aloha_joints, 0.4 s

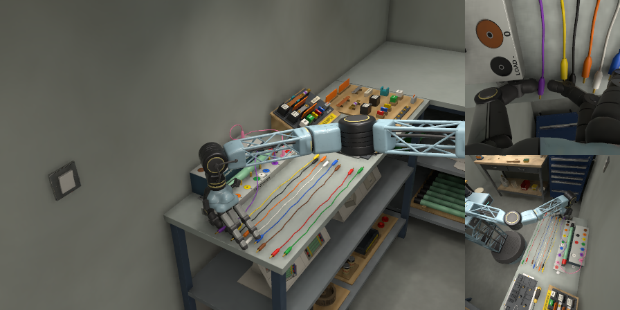R joints 9 102 99 54 77 -92 58, 894 262 4, -5 0 -100, -97 24 5, 16, tips 0 -21 158, 30 125 156, 0 19 160, -30 124 157. Torso joints 604. Base. Camera 141 1331 1099, 46 -71 -52, -86 -51 -7
[0.150, 1.784, 1.722, 0.939, 1.348, -1.600, 1.015, 0.11, 0.000, -0.021, 0.158, 0.030, 0.125, 0.156, 0.000, 0.019, 0.160, -0.030, 0.124, 0.157, 0.604, 0.000, 0.000, 0.000]

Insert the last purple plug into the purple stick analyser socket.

[0.151, 1.782, 1.722, 0.944, 1.349, -1.601, 1.019, 0.05, 0.000, -0.017, 0.158, 0.030, 0.125, 0.157, 0.000, 0.014, 0.160, -0.030, 0.125, 0.157, 0.604, 0.000, 0.000, 0.000]
